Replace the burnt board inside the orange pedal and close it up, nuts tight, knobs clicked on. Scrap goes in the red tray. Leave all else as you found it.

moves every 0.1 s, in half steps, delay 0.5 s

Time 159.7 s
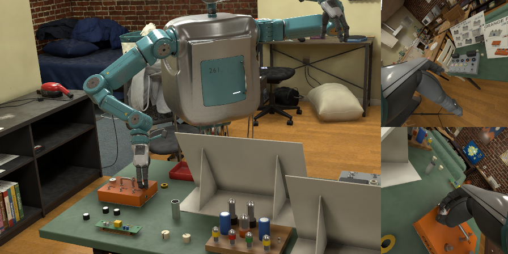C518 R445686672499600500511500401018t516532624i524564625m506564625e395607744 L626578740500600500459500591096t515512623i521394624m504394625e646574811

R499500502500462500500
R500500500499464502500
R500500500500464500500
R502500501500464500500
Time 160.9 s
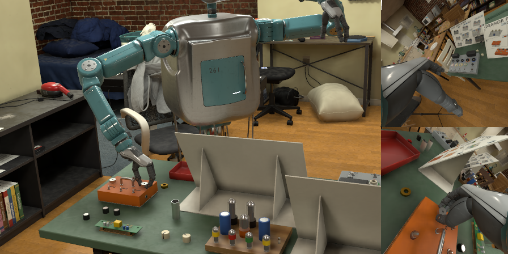C518 R445686672500600500593500462017t516532624i524563625m506563625e398604734 L626578740500600500459500591096t515512623i521394624m504394625e646574812

R502502501501398503500
R500500500501424503500
R499500502501464503500
R499500502
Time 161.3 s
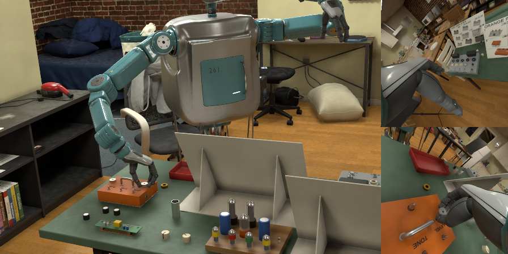C518 R445686671501600500593499536017t516531624i524563625m506563625e413615722 L626578740500600500459500591096t515512623i521394624m504394625e646574812

Rt498511497m500497499
hold
Rt499505499i499498500m500499500
R499500502499502502500t501500500i500501500m500500499
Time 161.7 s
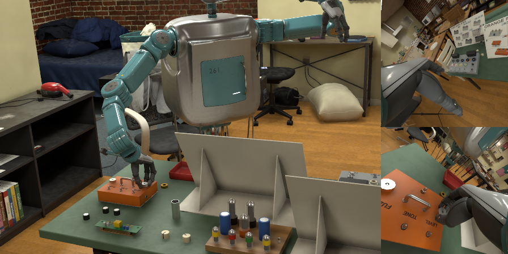C518 R445686671501600500557499582017t517531624i524562625m506562625e423615713 L626578740500600500459500591096t515512623i521394624m504394625e646574811

R499496502499506502500t501499500m500501500
R499488502499510502500t500499500i500502500m500502500
R498484499500520500500t500499500i500503500m500503500
R498484499500532500500t500498500i500504500m500504500
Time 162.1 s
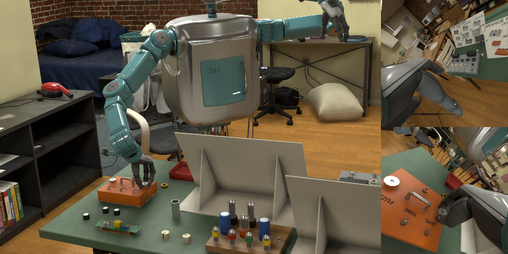C518 R445686671501600501554499584017t516531624i524562625m506562625e424615713 L626578740500600500459500591096t515512623i521394624m504394625e646574811

R499488502500554500500t499496500i500505500m500505500
R497494501499580502500t499497500
R497500501500598500500e426472560
R499500502498604499500
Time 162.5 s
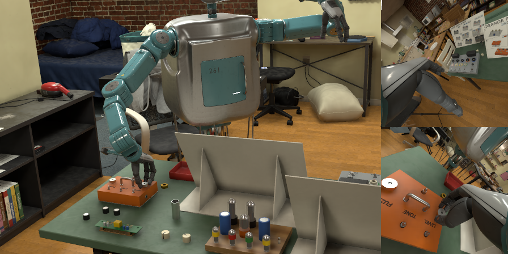C518 R445684672500600500559500581021t517528625i524564625m506564625e421615714 L626578740500600500459500591096t515512623i521394624m504394625e646574811

R500498500498604499500t499500500
R500500500499604497500
R500500500499590497500
R502500501499566497500
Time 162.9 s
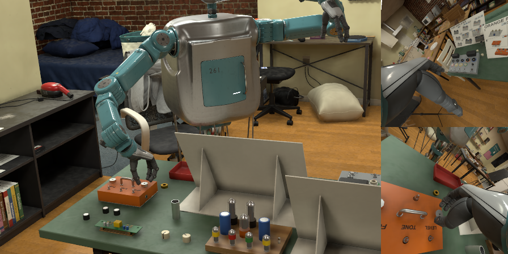C518 R445682672499600500589501546029t516525625i524569625m506569625e409612724 L626578740500600500459500591096t515512623i521394624m504394625e646574811

R501500498500550500500
R500500500500546500500
R500500500500544500500
R501500503500538500500
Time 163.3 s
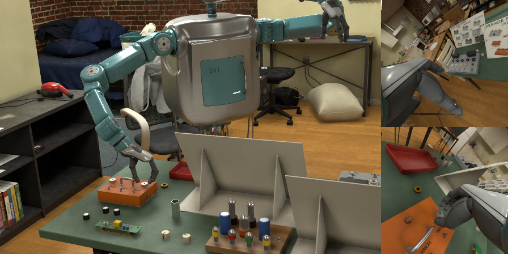C518 R445682672499600500598501480030t515525625i524569625m506569625e399602732 L626578740500600500459500591096t515512623i521394624m504394625e646574812

R502500501498534499500
R502500501500532500500
R502500501501532498500
R501500498500532500500
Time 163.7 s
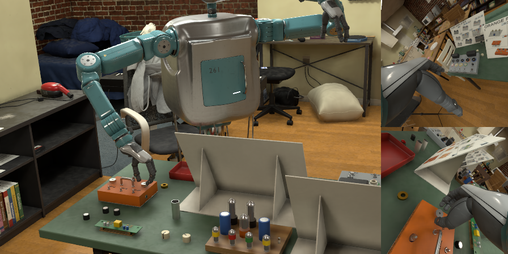C518 R445682672500600501578501438030t515525625i524569625m506569625e395590733 L626578740500600500459500591096t515512623i521394624m504394625e646574812

R501500498500532500500
R503500499500544500500e499524511
R500500500500570500500
R498500499497592501500
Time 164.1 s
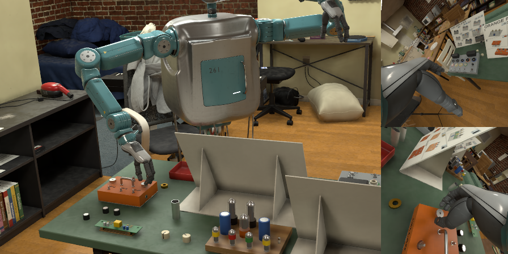C518 R445682672500600501560501420030t515525625i524569625m506569625e395588733 L626578740500600500459500591096t515512623i521394624m504394625e646574812

R500498496497602501500
R501502498500594500500
R502512501500570500500
R502518501500544500500
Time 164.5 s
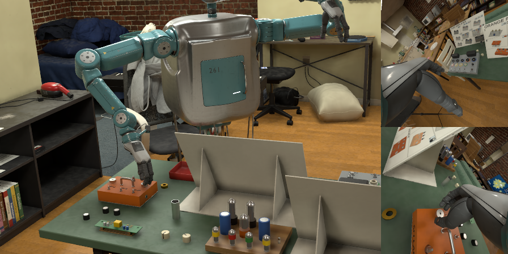C518 R445683672500600501534501406030t515525625i524569625m506569625e394593736 L626578740500600500459500591096t515512623i521394624m504394625e646574812

R502518501502526501500
R503514499502514501500
hold
hold
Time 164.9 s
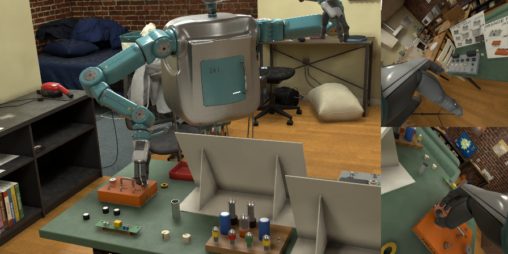C518 R445683672501600500466500406030t515525625i524569625m506569625e400615741 L626578740500600500459500591096t515512623i521394624m504394625e646574811

hold
R499500502500498500500t500506500i500495500m500496500
Rm500495500
R500500500500496500500t500506500i500495500
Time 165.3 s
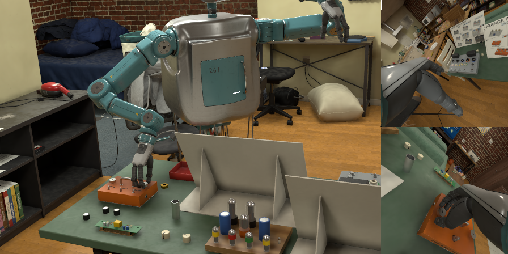C518 R445686672500600500450501413030t515525625i524569625m506569625e404621742 L626578740500600500459500591096t515512623i521394624m504394625e646574811

Rt500505500m500495500
R500500500500496500500t500503499m500499499
R500500500500486500500t500506498i499497499m500498499
R500500500500452500500t501509497i499495498m500496498
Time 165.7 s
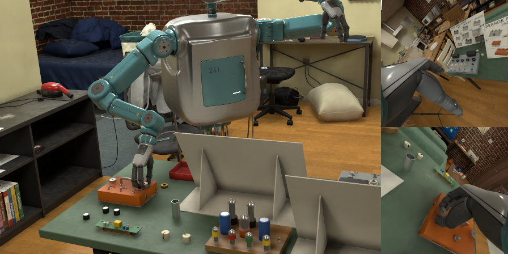C518 R445686672500600500451501413023t515528625i524566626m506567625e404621742 L626578740500600500459500591096t515512623i521394624m504394625e646574812

R500500500500418500500
R499500502500402500500t500510497i499495499m500494498
R500500500501402498500i499495499
R502500501501424498500i499494499
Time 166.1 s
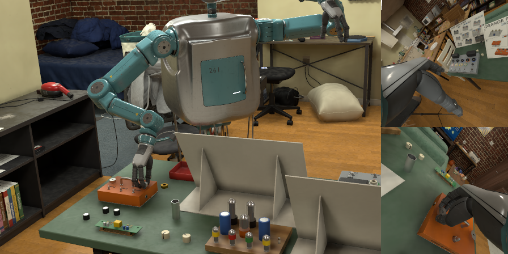C518 R445686672500600500454500411019t515531625i524565626m506565625e403620742 L626578740500600500459500591096t515512623i521394624m504394625e646574812

R500500500499448497500
R502500501501460498500t499508498i500496499
R501500503500464500500t499507498i500498499m500496499
R499500502500464500500
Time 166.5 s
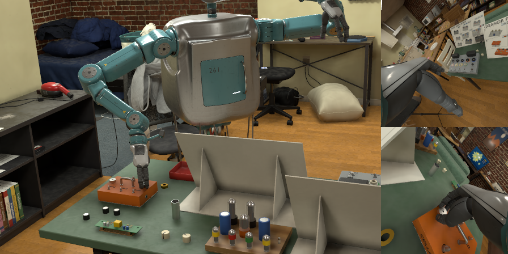C518 R445686672499600501520501402017t516532624i524563625m506565625e395600738 L626578740500600500459500591096t515512623i521394624m504394625e646574812

R499500502500464500500
R498500499500466500500
R498500499500468500500
R500500500500468500500
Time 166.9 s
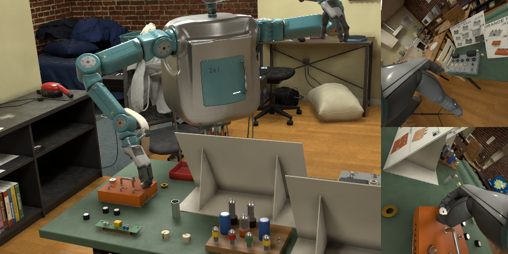C518 R445686672500600500551500414017t515532624i524562625m506565625e395593734 L626578740500600500459500591096t515512623i521394624m504394625e646574812

R500500500500468500500t499508498i499496499m500495498
R500500500500468500500t499507498i499497499
R501500498500464500500
R500500500500440500500
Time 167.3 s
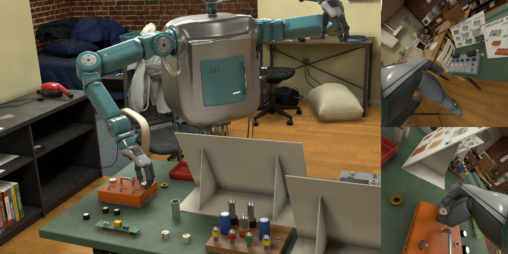C518 R445686672500600500571500430017t516532624i524563625m506565625e396592733 L626578740500600500459500591096t515512623i521394624m504394625e646574812

R500500500500412500500m500496499
R501500498500398500500t499508498
R501500498500396500500t499509497i500496499m500495498
R501500498500398500500t499511497m500494498
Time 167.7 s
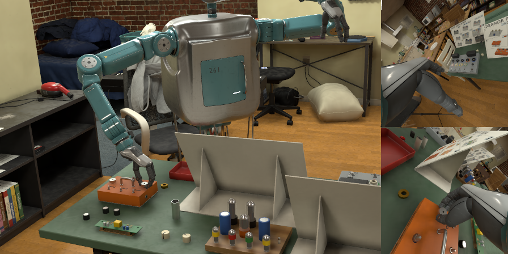C518 R445686672500600501586500449017t516532624i524563625m506564625e396596733 L626578740500600500459500591096t515512623i521394624m504394625e646574812

R503500499499398502500
R503500499499396502500m500495498
R503500499501404503500e570502442
R503500499501440503500
